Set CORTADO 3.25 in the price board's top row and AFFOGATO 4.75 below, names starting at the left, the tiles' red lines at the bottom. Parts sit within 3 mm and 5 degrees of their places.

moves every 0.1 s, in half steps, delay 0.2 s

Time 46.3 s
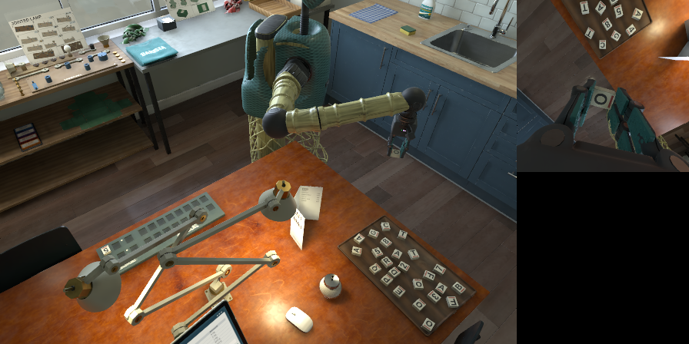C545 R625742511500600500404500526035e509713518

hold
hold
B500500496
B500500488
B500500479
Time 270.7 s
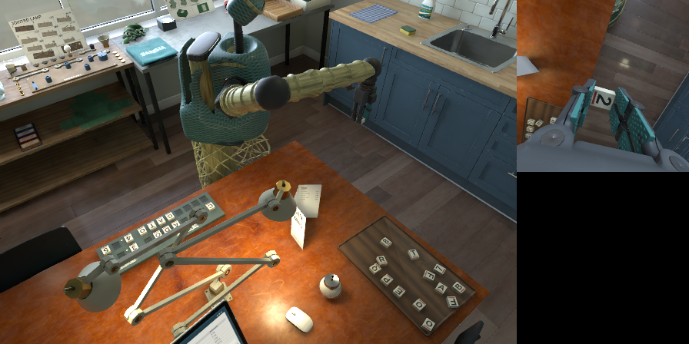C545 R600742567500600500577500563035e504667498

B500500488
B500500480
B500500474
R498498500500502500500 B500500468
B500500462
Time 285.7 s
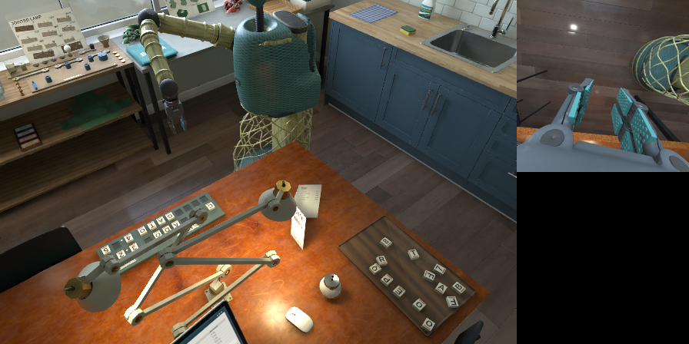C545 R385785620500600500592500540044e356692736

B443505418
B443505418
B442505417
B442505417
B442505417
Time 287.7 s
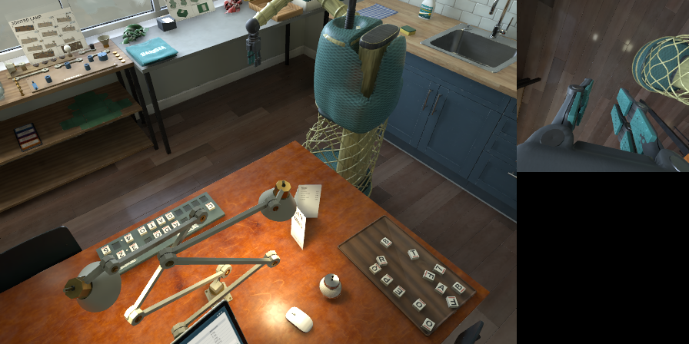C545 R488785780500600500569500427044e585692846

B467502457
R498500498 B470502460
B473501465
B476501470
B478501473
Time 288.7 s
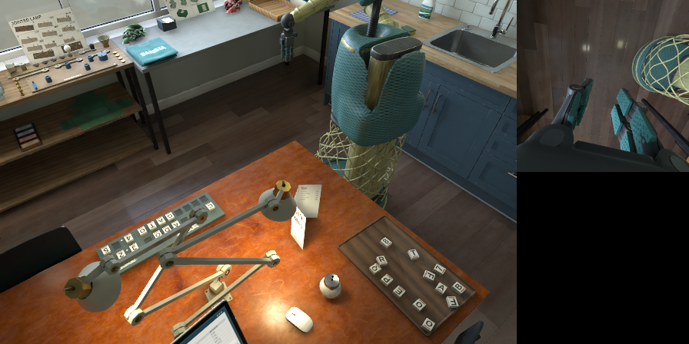C545 R536785790500600500544500410044e645692827

B497500494
R500502502 B498500498
B494500504
B488500512
B481500523
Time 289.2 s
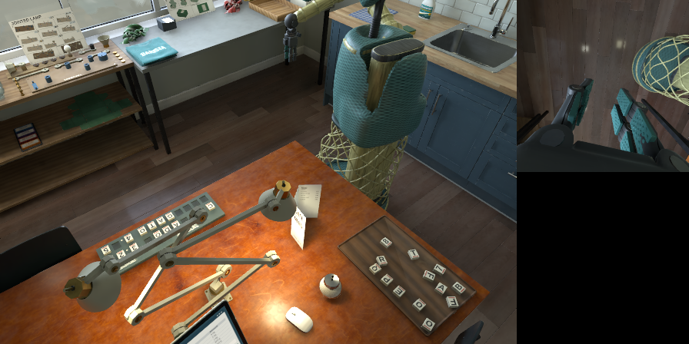C545 R539785789500600500543500410044e648692824

R498498496 B474499533
B467499543
R498498496 B461498550
R500498496 B455497557
B449497562
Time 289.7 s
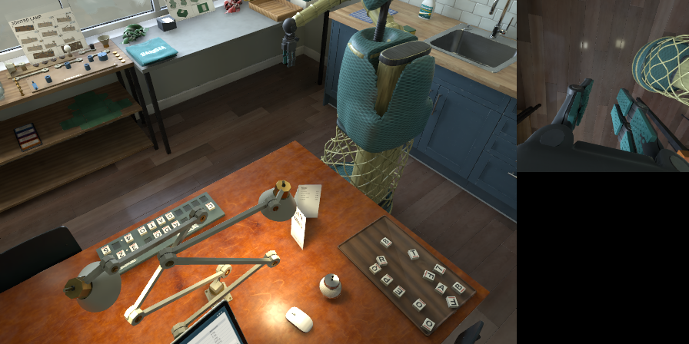C545 R534785766500600500552500415044e637692810

B444496566
R500498498 B440495571
B437495573
B434494575
B431494577
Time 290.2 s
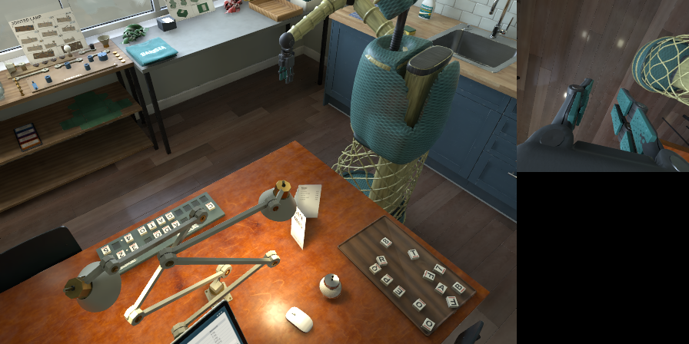C545 R529785712500600500571500430044e617692778

B430494577
B429494578
B429494578
B430494577
B431494575
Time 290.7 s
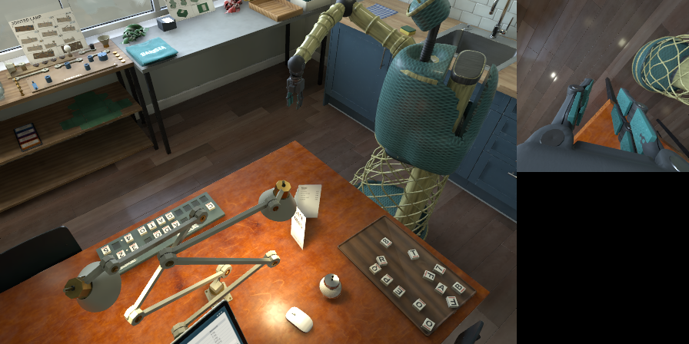C545 R542785645500600500589500455044e606692735

B433495572
B435495568
B439495566
B443496562
B448496556
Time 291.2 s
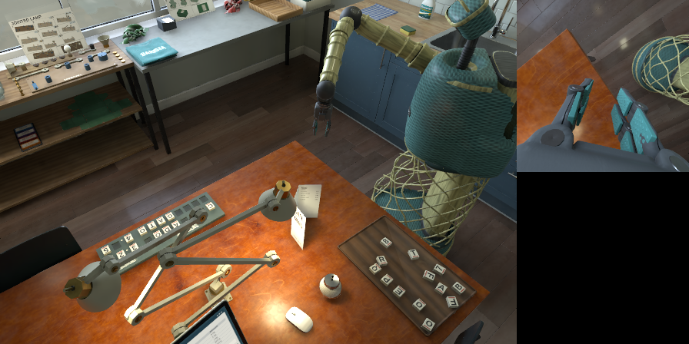C545 R574785588500600500598500482044e609692693

R500500504 B453497551
B459497544
B465498538
B471498529
R498500504 B478498522
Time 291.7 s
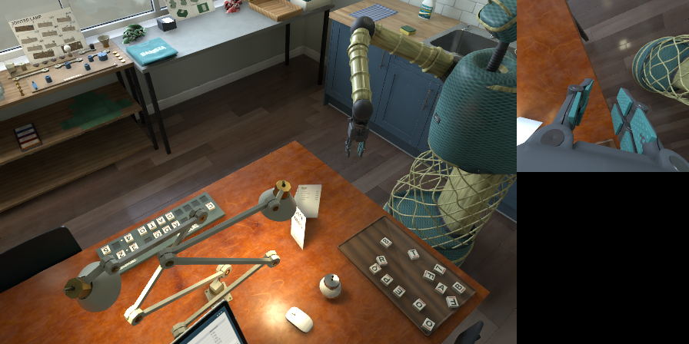C545 R606785553500600500600500503044e618692665

B485499513
B491499506
hold
hold
hold
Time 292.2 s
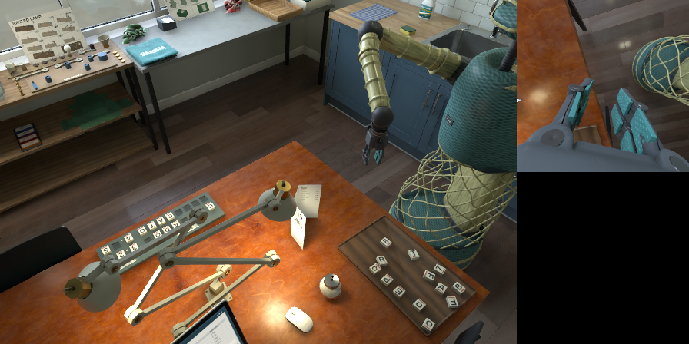C545 R618785545500600500600500509044e622692660

R500500500
hold
hold
hold
hold
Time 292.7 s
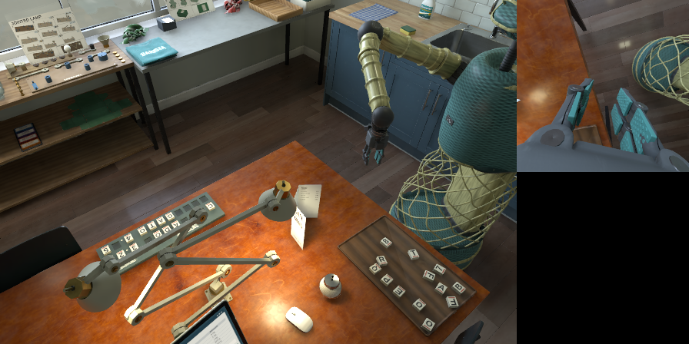C545 R618785545500600500600500509044e622692659

hold
B502500502
B507500508
B516500518
B525501530
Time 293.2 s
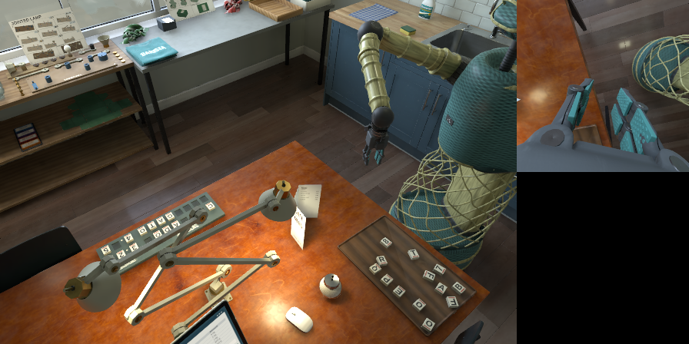C545 R617785545500600500600500510044e620692659

R496504496 B534502543
R500502494 B541502551
B548503557
B554504564
B559505568
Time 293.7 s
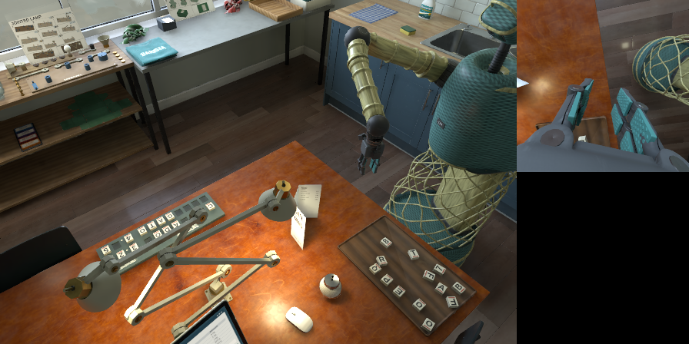C545 R607785524500600500598500522044e593692634

R500502496 B563505570
B565506569
B565506570
B565506567
B563505563
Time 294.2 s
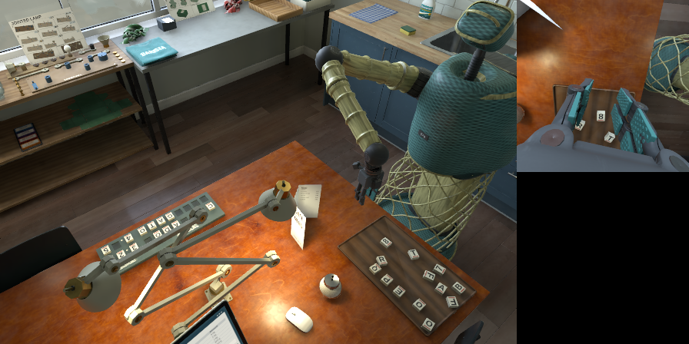C545 R598785479500600500589500546044e556692580

B559505559
B555504555
B549504547
B542503541
R502498502 B534503532
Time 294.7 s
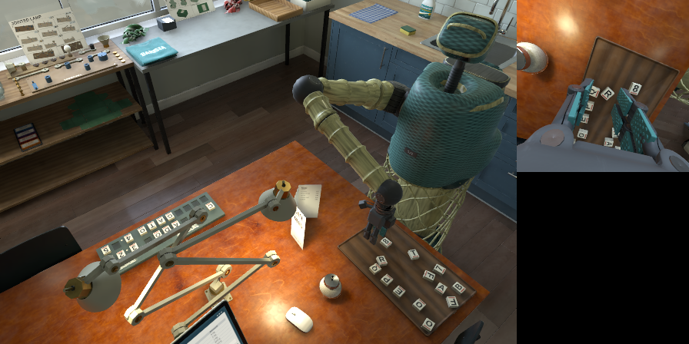C545 R599785435500600500575500566044e534692526

R500498504 B525502524
B517502514
R498496504 B508502507
hold
hold
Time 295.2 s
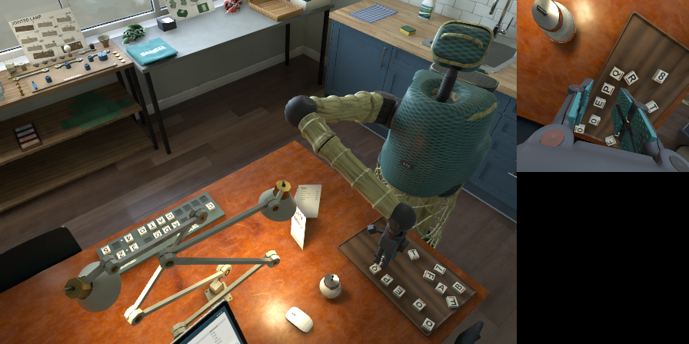C545 R602785416500600500568500573044e529692505

hold
hold
hold
hold
R502500500
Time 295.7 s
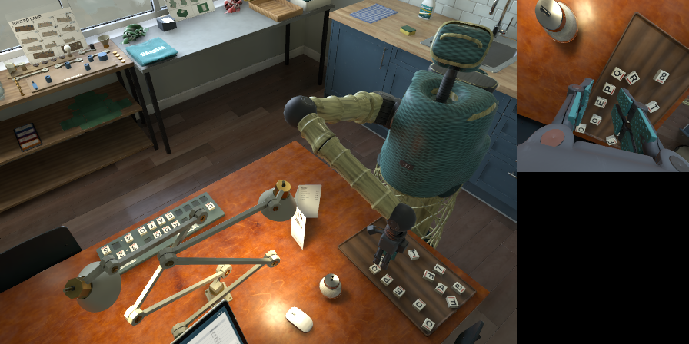C545 R601785416500600500568500573044e529692505

hold
hold
R511506489 B500500500
R521514477
R534524462e526518457
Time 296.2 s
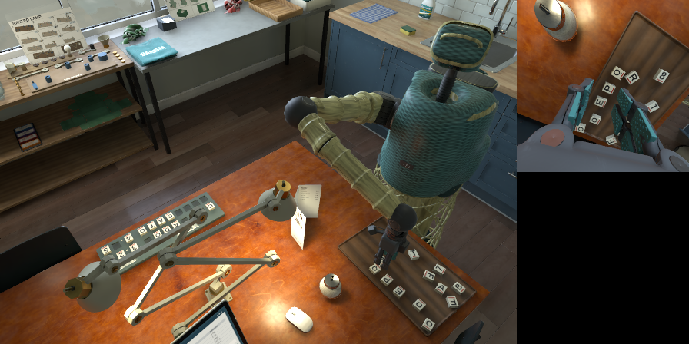C545 R602785416500600500568500573044e530692503

R543530450e535524446
R553536437e550528430
R564540425e562534421
R570540419e570538419
R570538418498498500500e572542424
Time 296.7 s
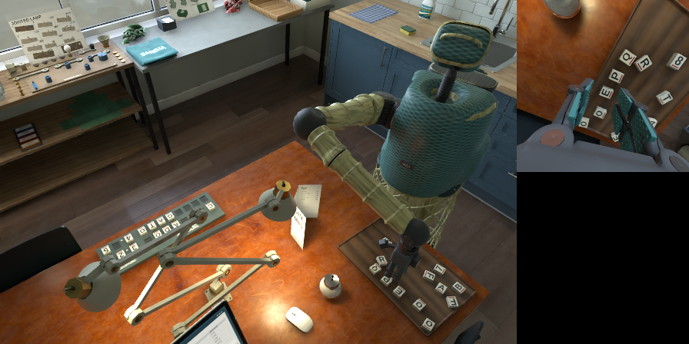C545 R613793402500600500568500573044e542699487

R570536418e576538430
R568536421e577540434
R560536431e569540445
R547538446e556540457
R530538465
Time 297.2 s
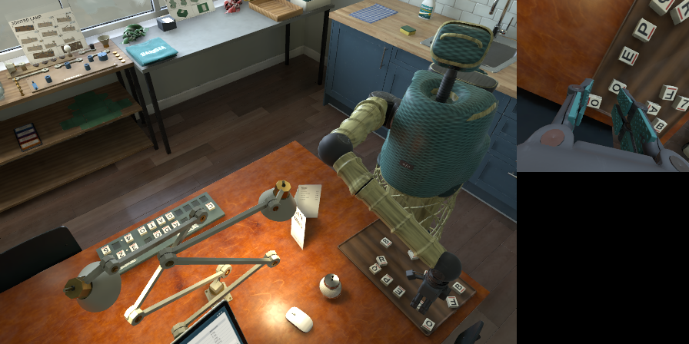C545 R632804380500600501567499574044e562711467

R517536481
R509526490
R502516496
R500508500
R500504502
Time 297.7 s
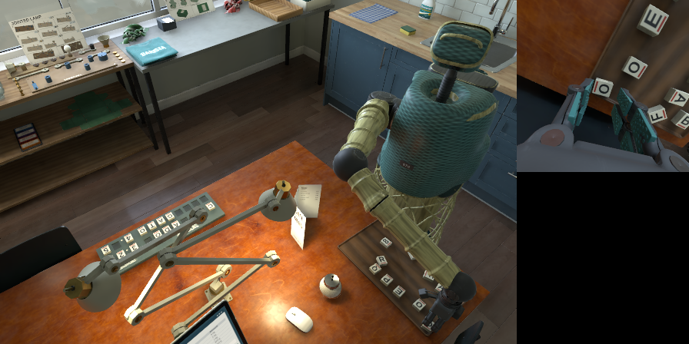C545 R638813373500600500567500574044e569717463

hold
R500502500
hold
hold
R496508504
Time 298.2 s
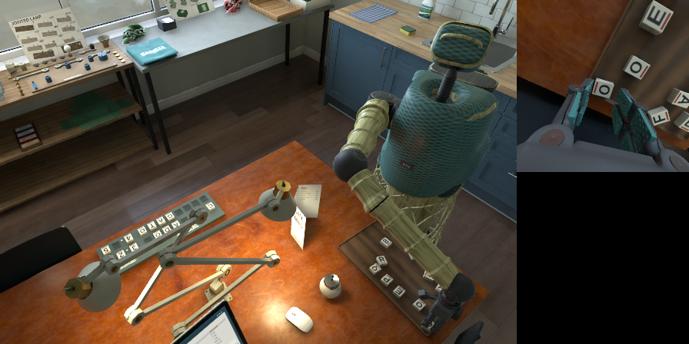C545 R638814373500600500567500574044e569717463

R492516506
R494520504e494514500
R498520502e496518498
R500518500
R500514500
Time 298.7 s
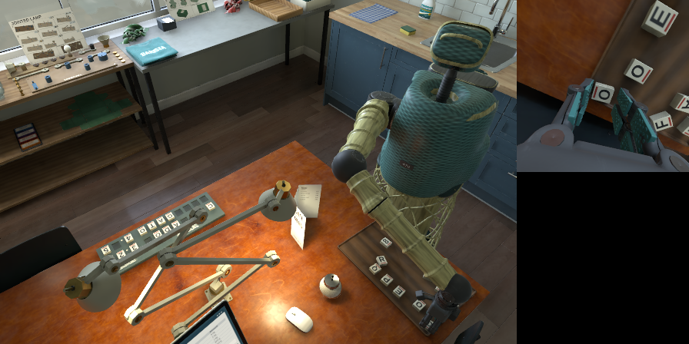C545 R637818374500600500567500574044e568720463

R500510500
R500508500
hold
hold
hold
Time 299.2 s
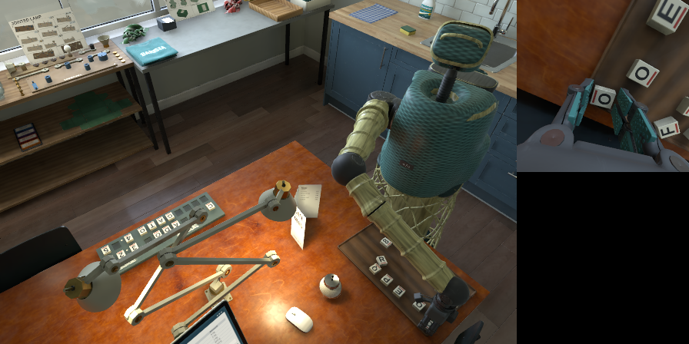C545 R637821374500600500567500574044e568721462

R500500500500502500478
R500500500
hold
hold
R500494500
R500484500
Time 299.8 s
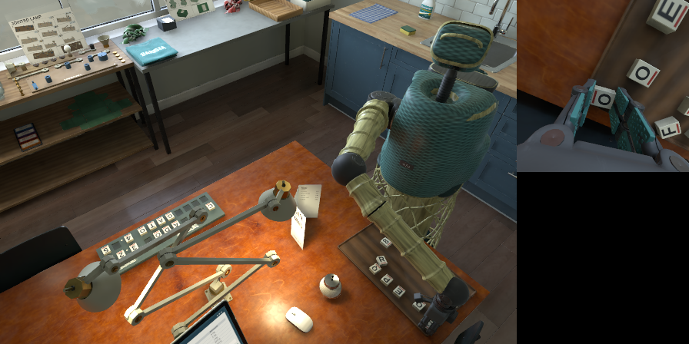C545 R637821374500600500568500573035e568721462

R498470504500502500500
R491456510500506500500e487472511
R477448521500512500500e471466523
R458446538502516500500e454456536
R441446557502520500500e437448551
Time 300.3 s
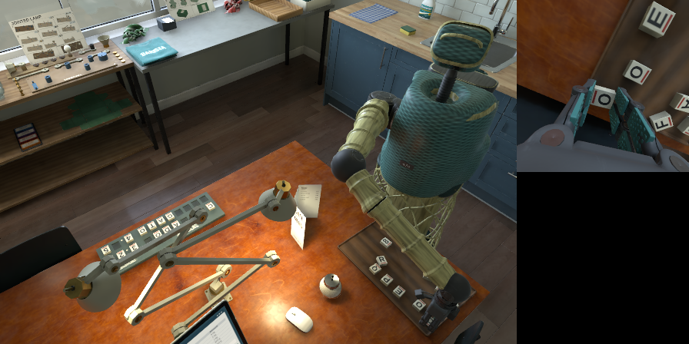C545 R636813375500600499570500571035e565715465

R428446570500520500500e425444566
R424450580502520500500e422446574
R422452584504520498500e424448580
R424452584502520500500e428450584
R423452586502520500500e433452589
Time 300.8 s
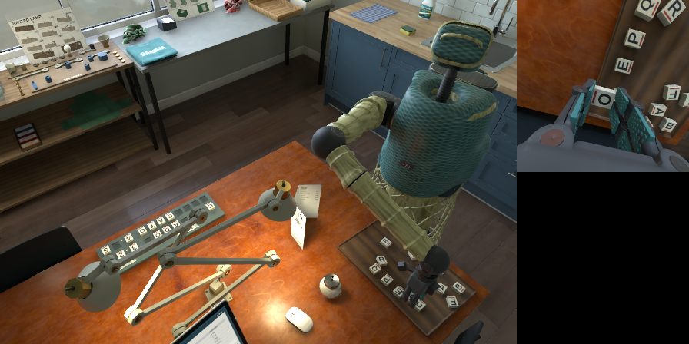C545 R618799393500600499582501557035e545699484

R425450588504520500500e437454593
R427448586504520500500e441458595
R429448586502520500500e447458599
R429446586502520500500e451460606
R427444586502520500500e454466610
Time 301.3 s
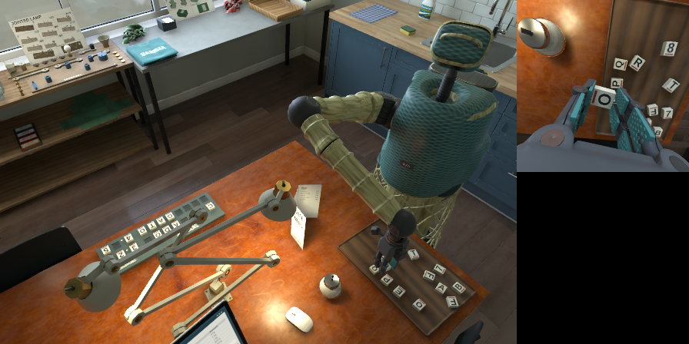C545 R597785417500600499592500540035e527687511

R428446584502520500500e458470612
R426450584504522500500e462476614
R424450584504520500500e466482616
R420452582502520500500e470488619
R418456582502520500500e474494619
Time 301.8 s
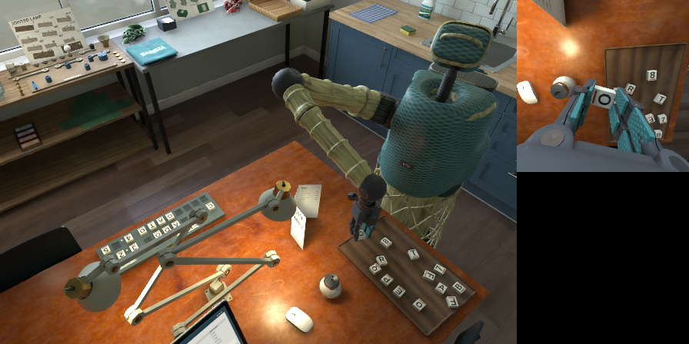C545 R577770441500600499598500521035e516679543

R414460580502520500500e478502619
R410466577502520500500e482508617
R406470575502520502500e484514611
R402476573502522502500e487524605
R398484569504522500500e491528600
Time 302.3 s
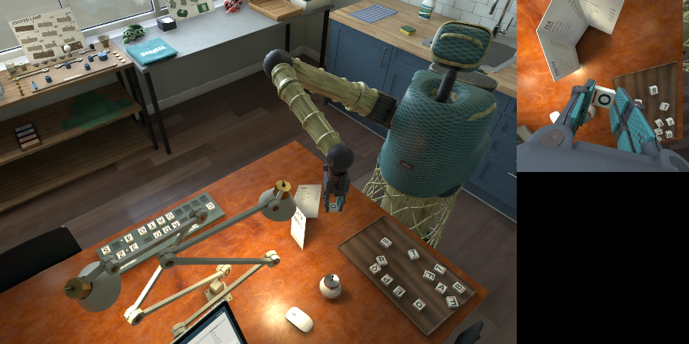C545 R554759463501600499600499502035e510681576

R393490565502520500500e495530590
R389498558502520502500e494536582
R389506554502520502500
R387514550502520502500
R386520544502520502500e495538550
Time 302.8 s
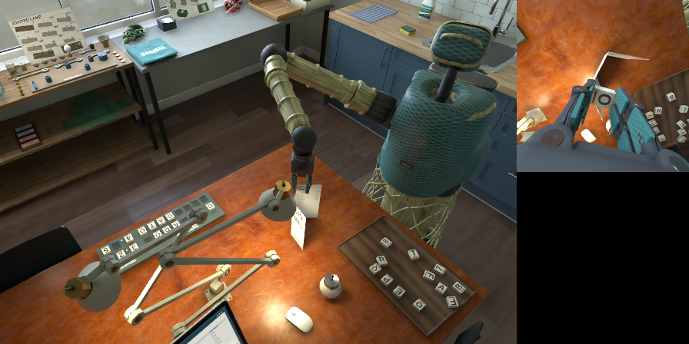C545 R525756481501600499598499483035e508690601

R384526540502520502500
R382532536502520502500
R386536532500520502500
R386542530500522502500e493532516
R386546528502520502500e492530506
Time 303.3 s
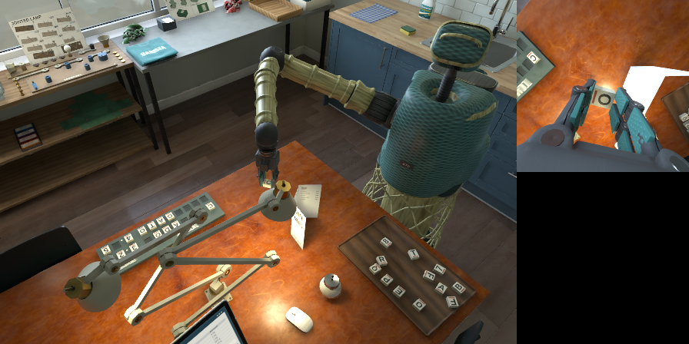C545 R494763493501600500593499464035e507699612

R387550524502520502500e492526500
R389554520500520504500
R391558520500520504500
R395562519500520502500
R397568515500520502500e484528467
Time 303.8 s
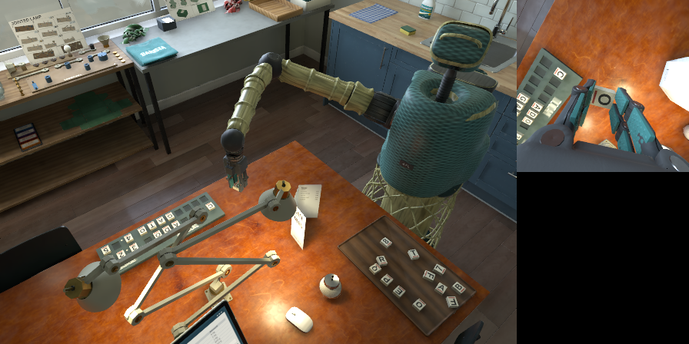C545 R463776499501600500585499447035e504706610

R399572511500520504500
R401578511500520504500
R413576508500520502500
R432570504502522502500
R448560503502520504500e490528465
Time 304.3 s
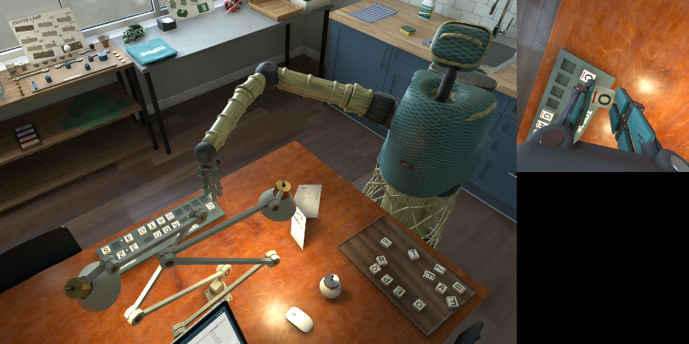C545 R435796503501600500573499431035e500713598

R464550502500516504500e491530478
R476538501500514502500
R488526499500510502500
R496516498
R500510500
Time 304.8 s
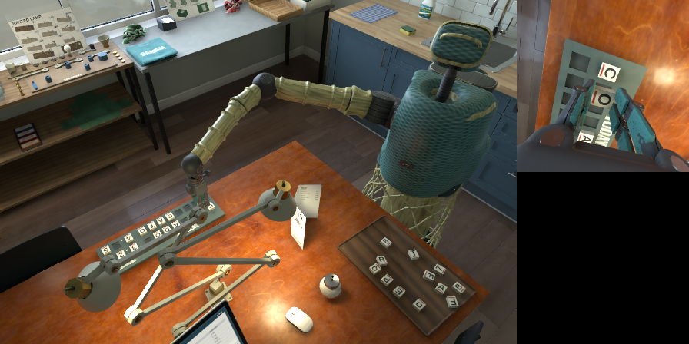C545 R424810504501600500561500420035e498719591

R500504500500502500500
R502502500
R502500500
hold
hold
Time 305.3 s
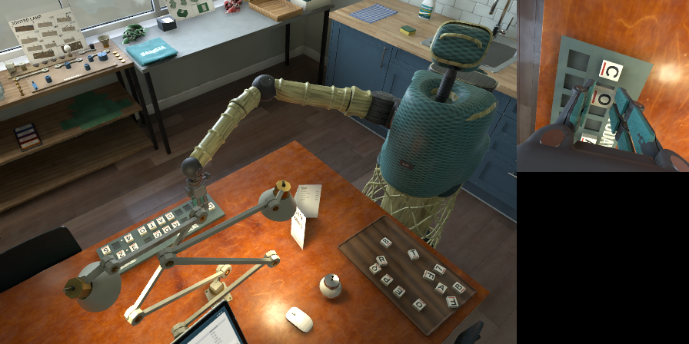C545 R423813503500600500559500420035e497720591

hold
hold
hold
R502496498
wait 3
R502510498
R502518498
